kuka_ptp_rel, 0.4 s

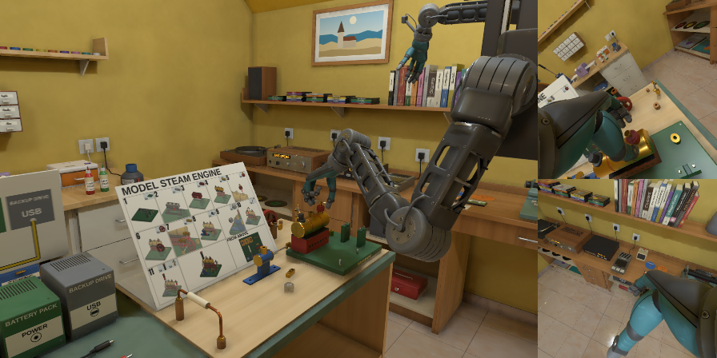R joints 2 135 11 105 -66 78 -61, 492 -417 559, 36 33 -87, 4 -94 -34, 96, tips 15 -12 123, 21 106 124, 4 106 125, -13 107 122. L joints 10 21 -27 121 2 -89 37, 489 156 156, 0 1 -100, -100 -8 0, 41, tips 15 -20 124, 24 -77 125, 6 -75 125, -10 -40 66. Torso joints 595. Base. Camera -122 1103 503, 64 -73 -24, -75 -66 1

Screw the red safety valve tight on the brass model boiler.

L: PTP_REL {A1 -0.55, A2 0.15, A3 -0.07, A4 -0.42, A5 -0.23, A6 0.96, A7 0.15}
L: GRIP(33.9)
L: SET_thumb({thumb_x -0.6, thumb_y 1.3, thumb_z 0.7})
L: SET_index({index_x 0.0, index_y 1.0, index_z 0.0})
L: SET_middle({middle_x 0.0, middle_y 1.0, middle_z 0.6})
L: SET_ring({ring_x 0.4, ring_y 0.0, ring_z 0.2})
